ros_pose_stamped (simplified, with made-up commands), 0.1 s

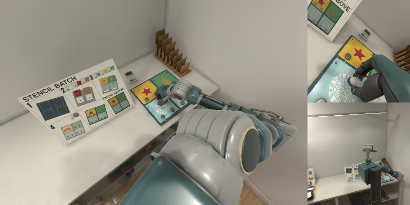R 330 -396 63, 1 -1 -100, 98 -20 1, 16, tips 15 28 124, 24 59 126, 7 59 125, -11 43 56, -22 42 51. Base. Head -49 57. Camera 95 -58 673, 36 -41 -84, -76 -66 0
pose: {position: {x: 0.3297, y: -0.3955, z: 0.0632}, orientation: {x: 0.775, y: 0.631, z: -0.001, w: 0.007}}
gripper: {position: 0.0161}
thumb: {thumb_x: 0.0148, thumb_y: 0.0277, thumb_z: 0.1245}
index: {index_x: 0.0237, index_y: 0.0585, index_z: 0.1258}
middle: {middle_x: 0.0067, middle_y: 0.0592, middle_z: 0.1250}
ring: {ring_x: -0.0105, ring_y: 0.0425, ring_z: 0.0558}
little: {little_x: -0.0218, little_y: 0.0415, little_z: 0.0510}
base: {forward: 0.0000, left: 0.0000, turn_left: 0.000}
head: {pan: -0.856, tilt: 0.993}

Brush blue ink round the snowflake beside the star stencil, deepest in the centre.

pose: {position: {x: 0.3168, y: -0.3924, z: 0.0392}, orientation: {x: 0.773, y: 0.635, z: -0.002, w: 0.004}}
gripper: {position: 0.0015}
thumb: {thumb_x: 0.0189, thumb_y: 0.0503, thumb_z: 0.1170}
index: {index_x: 0.0210, index_y: 0.0426, index_z: 0.1189}
middle: {middle_x: 0.0059, middle_y: 0.0534, middle_z: 0.1222}
ring: {ring_x: -0.0106, ring_y: 0.0426, ring_z: 0.0559}
little: {little_x: -0.0213, little_y: 0.0411, little_z: 0.0519}
base: {forward: 0.0000, left: 0.0002, turn_left: 0.000}
